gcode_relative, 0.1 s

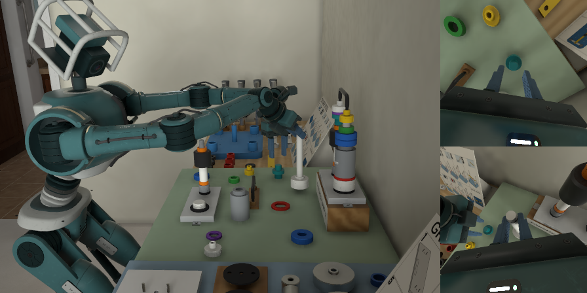R 683 103 201, 57 47 -67, 64 -77 1, 19. L 620 236 92, 0 0 -100, 87 50 0, 40. Base. Camera 577 -1297 596, -10 95 -29, 99 9 -5

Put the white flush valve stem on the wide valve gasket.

T1 G91 G1 X-18.3 Y-11.5 Z11.4 A0.0 B-0.3 C1.0 S0.0
